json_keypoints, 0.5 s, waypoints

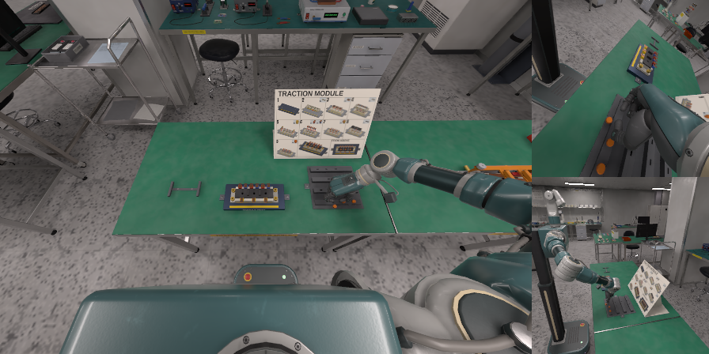R 378 -272 45, -13 -3 -99, -2 100 -3, 9, tips 17 30 107, 18 64 107, 6 44 74, -10 40 66, -22 39 60. Base. Head 0 60. Camera 119 -6 689, 50 0 -87, 0 -100 0
{"arm": {"points": [393.2, -268.6, 164.3, 378.0, -286.4, 45.7, 377.6, -257.9, 45.0], "thumb": [17.4, 30.0, 106.8], "index": [17.8, 63.7, 107.5], "middle": [6.2, 43.5, 74.3], "ring": [-10.0, 40.0, 66.5], "little": [-21.6, 38.9, 59.7]}, "base": [0.0, 0.0, 0.000], "head": [0.002, 1.050]}

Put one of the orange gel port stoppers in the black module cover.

{"arm": {"points": [392.9, -268.3, 148.3, 378.0, -286.7, 29.8, 377.5, -257.6, 28.9], "thumb": [17.1, 29.0, 106.5], "index": [17.3, 64.3, 108.0], "middle": [5.7, 44.0, 74.0], "ring": [-9.8, 40.2, 66.7], "little": [-20.9, 38.7, 59.9]}, "base": [0.0, 0.2, 0.000], "head": [-0.002, 1.048]}
